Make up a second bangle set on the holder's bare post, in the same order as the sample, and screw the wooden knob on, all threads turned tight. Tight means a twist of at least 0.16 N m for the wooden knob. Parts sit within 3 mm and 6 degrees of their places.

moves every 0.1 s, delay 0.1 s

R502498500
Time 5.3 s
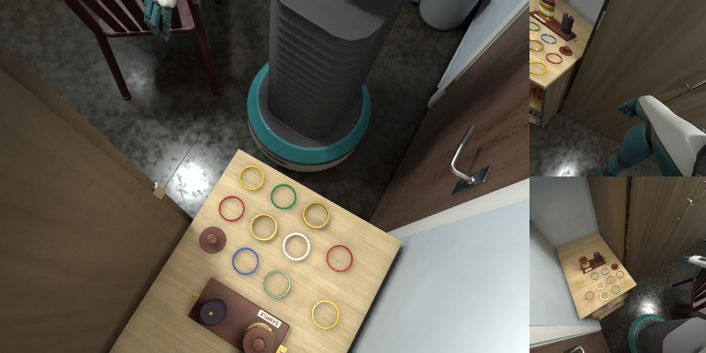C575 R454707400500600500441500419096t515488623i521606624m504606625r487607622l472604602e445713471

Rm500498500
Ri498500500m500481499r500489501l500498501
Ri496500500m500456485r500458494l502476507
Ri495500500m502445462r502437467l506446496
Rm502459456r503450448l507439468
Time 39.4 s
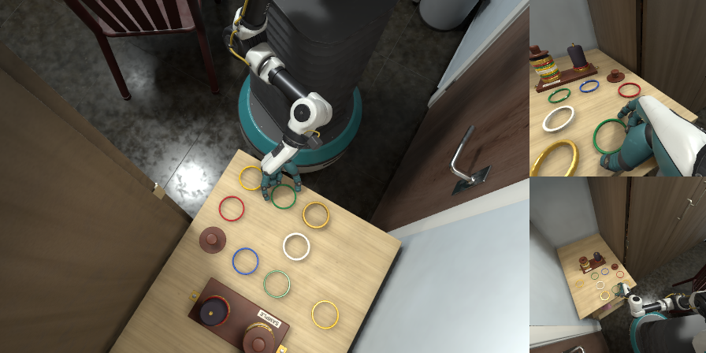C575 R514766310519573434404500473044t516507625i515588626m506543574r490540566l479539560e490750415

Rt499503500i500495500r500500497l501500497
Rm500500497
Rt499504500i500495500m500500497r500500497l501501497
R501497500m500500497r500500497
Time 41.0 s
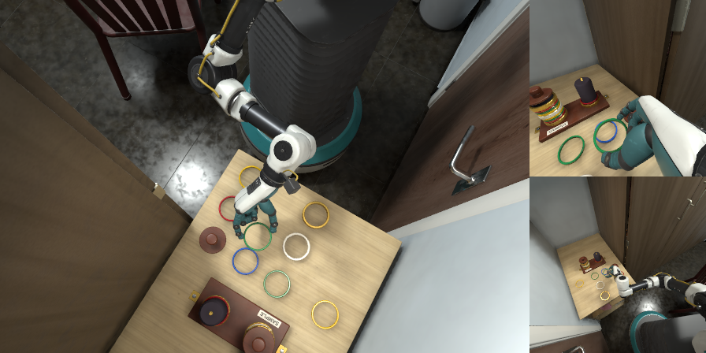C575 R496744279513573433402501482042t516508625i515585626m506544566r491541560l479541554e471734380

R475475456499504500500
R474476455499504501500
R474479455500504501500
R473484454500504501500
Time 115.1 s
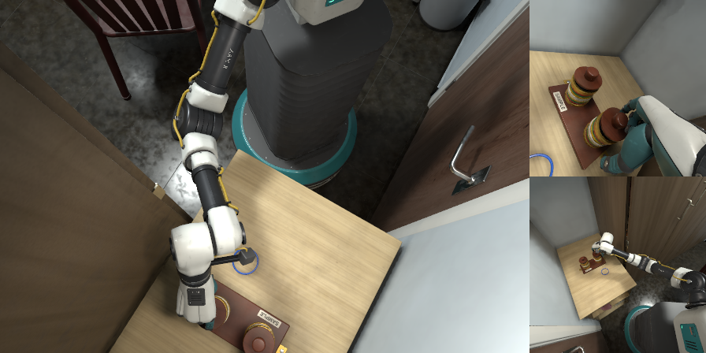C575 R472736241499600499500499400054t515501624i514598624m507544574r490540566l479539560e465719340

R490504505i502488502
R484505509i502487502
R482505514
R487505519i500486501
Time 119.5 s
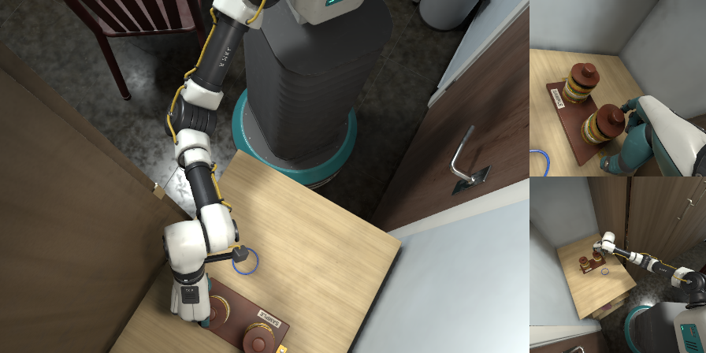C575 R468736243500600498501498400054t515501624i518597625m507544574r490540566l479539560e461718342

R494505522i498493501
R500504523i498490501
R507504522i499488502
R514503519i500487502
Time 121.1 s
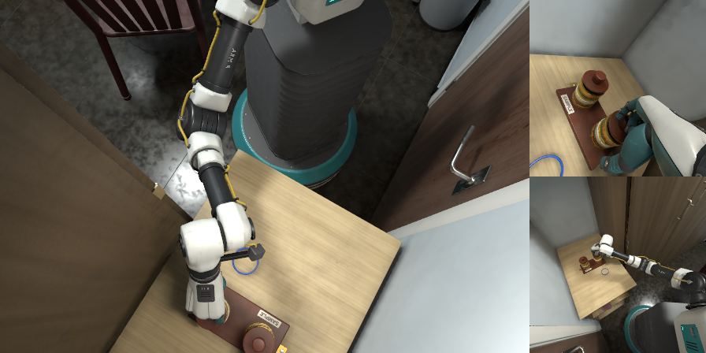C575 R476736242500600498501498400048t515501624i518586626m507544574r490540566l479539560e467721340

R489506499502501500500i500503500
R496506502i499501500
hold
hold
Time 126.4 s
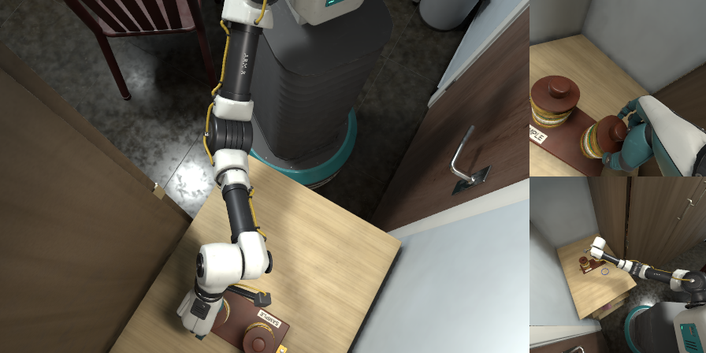C575 R472739235500600501451500413042t514508624i516586625m507544567r490540559l479540553e483719332

R500498501499519500500m500500497l500501498
R500498501499519500500i500487500m500501498r500501499
R500498501500519500500
R500498501500519501500t506517499r499501499
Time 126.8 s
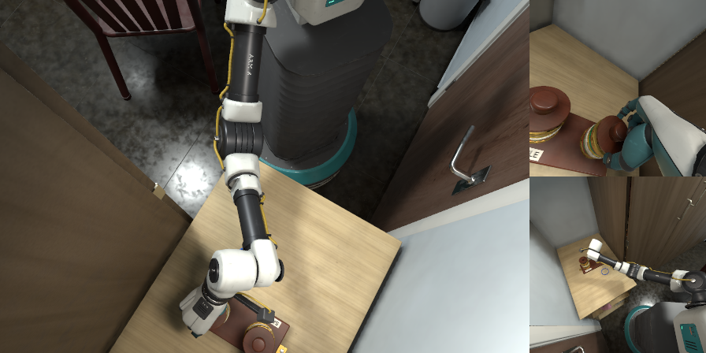C575 R472739235500600500431500428042t513508624i516586625m507544563r490541557l478541551e489717330

R500498501500518501500
R500498501500515500500
R500498501500511500500
R500498502500508500500t508517499i499487499r500501500
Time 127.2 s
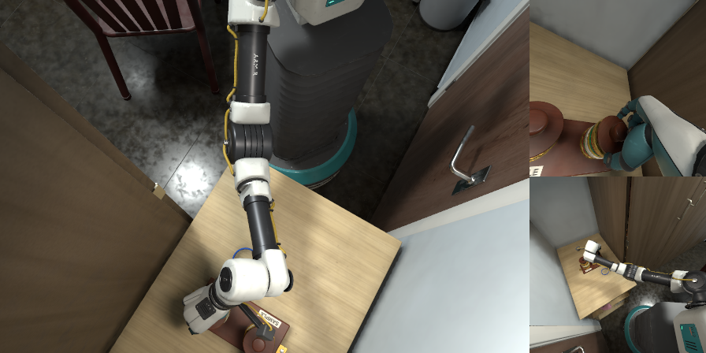C575 R472739235500600500418500443042t512508624i516586626m507545563r490542556l478542551e494713327

R500498502500507500500
R500498501500498500500
hold
hold
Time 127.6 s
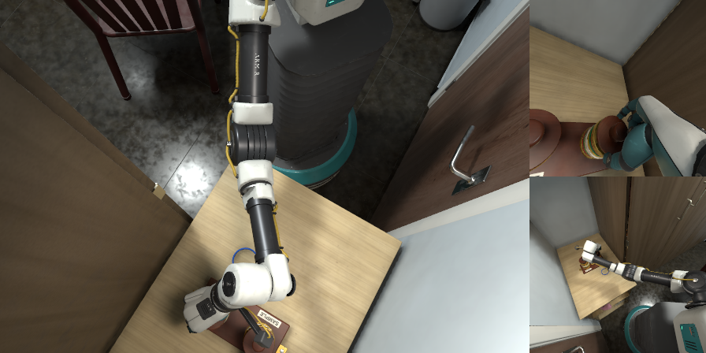C575 R472739235500600500414500450042t513508624i516586626m507545563r490543556l478542551e496712326

hold
R501498501
Rt504510500i500493500
R501497501t501502500i500499500
Rt500498500i500502500
R501496501t500496500i500504500
R501492502t500492500i500508500m500500502r500499501l500499501
R500485502t501481498i500517499m500499505r500499504l501498503
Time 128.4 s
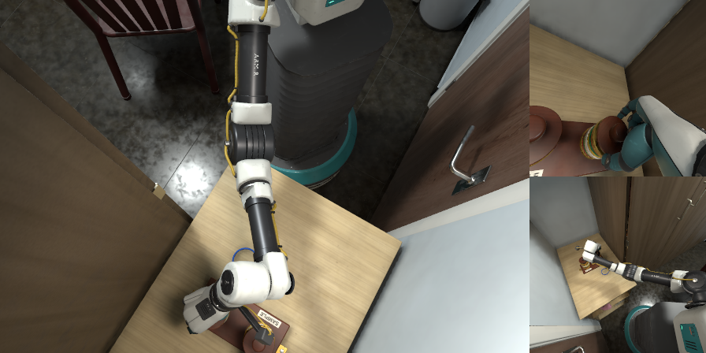C575 R472739235500600500415500447046t514505625i515588626m507545563r490543556l478542551e495712326

R502477504499500499500t501484498i500515498m500498507l501498505
R505471508497500498500m500499507r500499507l500499504
R510471513493500496500m500500506
R514478519488501493500r500499505l500500502
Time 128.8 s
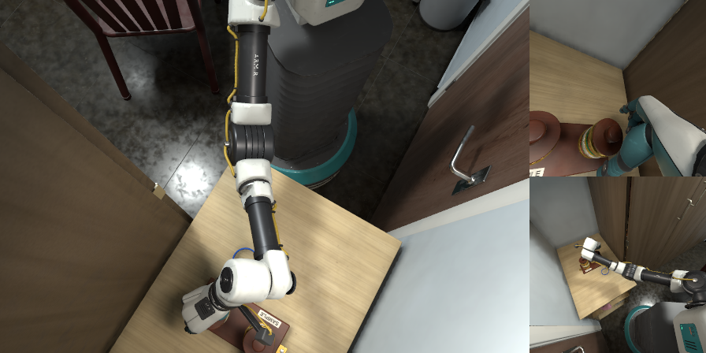C575 R473732236501600499415500447070t515488623i515603625m507543570r490541561l479539556e495712325

R517485523485500490500r500500502
R518491525483500489500l501500502
R518492525482500488500m500500501
R519494525483500488500l500500502
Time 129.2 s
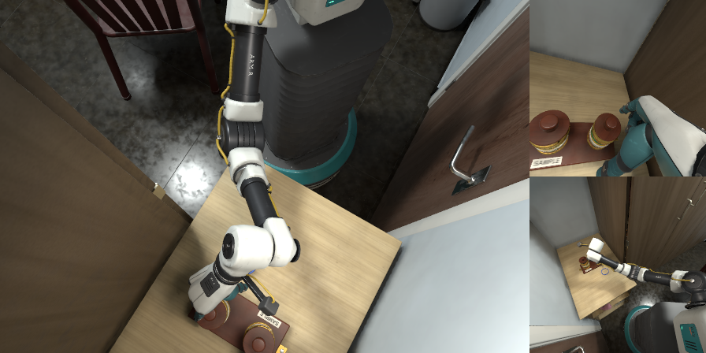C575 R479725242512597480415499448071t515487623i515603625m507544573r490541566l478539558e488722333

R520493525483500488500
R520494525483500488500l500500501
R519494524483500489500
R518495523484499489500
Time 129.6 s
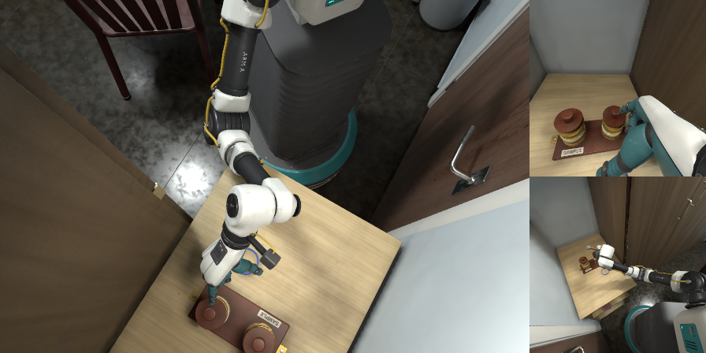C575 R487723251525587458415500448071t515487623i515603625m507544574r490541566l478539559e479731345

R516495520485499490500
R513496516488500492500
R509496511492500495500
hold
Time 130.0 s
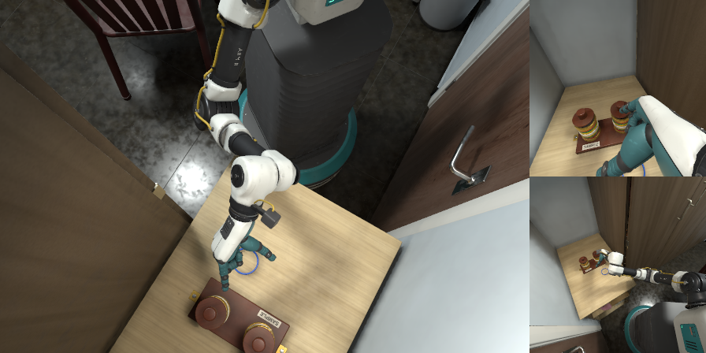C575 R493721258536573442415500448071t515487623i515603624m507544574r490541566l478539559e473737356

hold
hold
R501499501
hold
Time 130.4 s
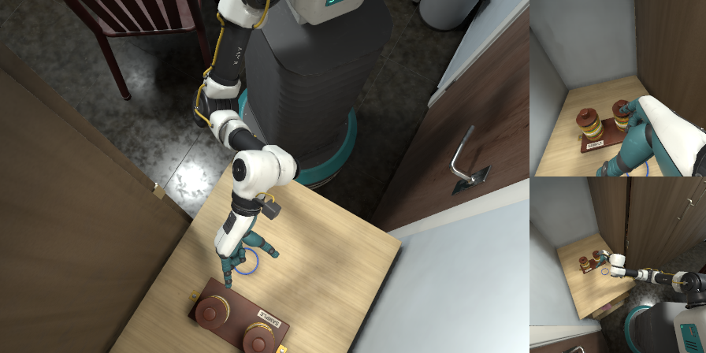C575 R494721259538571440415501447071t515487623i515603624m507544574r490541566l478539559e472738358

hold
hold
hold
hold
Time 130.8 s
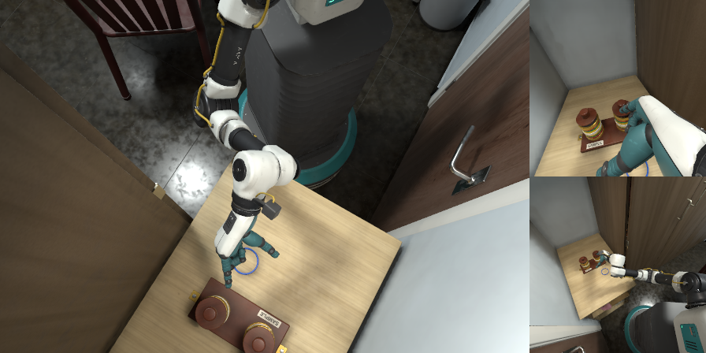C575 R495721259538571440415501447071t515487623i515604624m507544574r490541566l478539559e473738358

hold
hold
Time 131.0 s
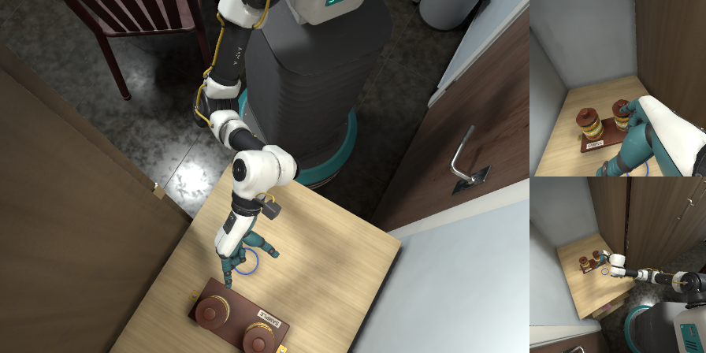C575 R495721259538571440415501447071t515487623i515604624m507544574r490541566l478539559e473738358

hold
hold
hold
hold
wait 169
done
